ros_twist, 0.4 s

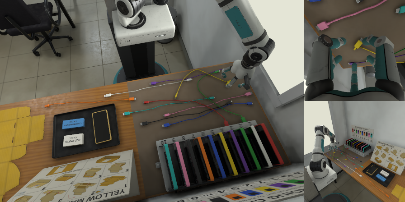R 474 468 876, -7 9 -99, -94 -34 4, 76, tips 0 -46 146, 43 -14 147, 27 37 146, -27 37 146, -43 -14 146. Base. Camera 808 -36 1599, -38 6 -92, 20 98 -2

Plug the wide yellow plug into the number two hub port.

twist: {linear: {x: -0.032, y: 0.017, z: -0.053}, angular: {x: 0.01, y: 0.00, z: 0.16}}
gripper: {position: 0.076}
thumb: {thumb_x: 0.000, thumb_y: 0.000, thumb_z: 0.000}
index: {index_x: 0.000, index_y: 0.000, index_z: 0.000}
middle: {middle_x: 0.000, middle_y: 0.000, middle_z: 0.000}
ring: {ring_x: 0.000, ring_y: 0.000, ring_z: 0.000}
little: {little_x: 0.000, little_y: 0.000, little_z: 0.000}
cmd_vel: {linear: {x: 0.000, y: 0.000}, angular: {z: 0.000}}
